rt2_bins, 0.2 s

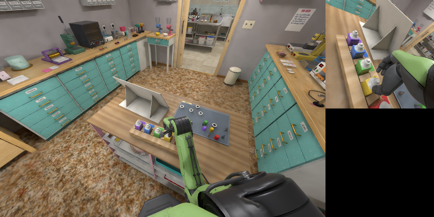R 455 -158 126, 0 0 -100, 100 -1 0, 39, tips 15 19 125, 23 72 126, 6 72 125, -10 41 62. Base. Head -17 46. Camera 127 -24 685, 66 -21 -72, -30 -95 0

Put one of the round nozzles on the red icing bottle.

0 128 128 128 128 128 128 159 128 128 128 128 128 128 128 128 128 128 128 129 128 128 128 128 128
